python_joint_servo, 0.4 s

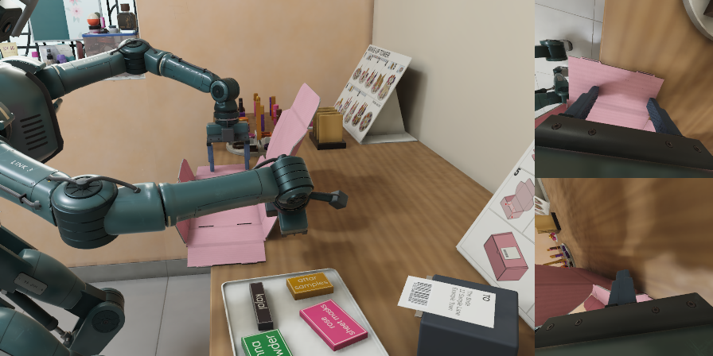R joints 73 44 -68 56 -61 74 10, 611 -257 842, 18 71 -68, -3 -69 -72, 0. L joints 104 27 -117 76 112 -71 -55, 549 157 815, -1 -8 -100, 99 -11 0, 85. Torso joints 266. Base. Camera 395 -1077 1259, 19 91 -36, 98 -22 -3
right.servo_j([1.280, 0.776, -1.195, 0.981, -1.067, 1.296, 0.172])
right.gripper.move(0.000)
left.servo_j([1.813, 0.479, -2.047, 1.320, 1.953, -1.238, -0.956])
left.gripper.move(0.085)
torso.move(0.266)
base.move(0.000, 0.000, 0.000)

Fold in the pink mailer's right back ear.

right.servo_j([1.169, 0.997, -1.193, 1.423, -1.132, 1.031, 0.315])
left.servo_j([1.785, 0.473, -2.055, 1.305, 1.954, -1.219, -0.947])
left.gripper.move(0.086)
torso.move(0.265)
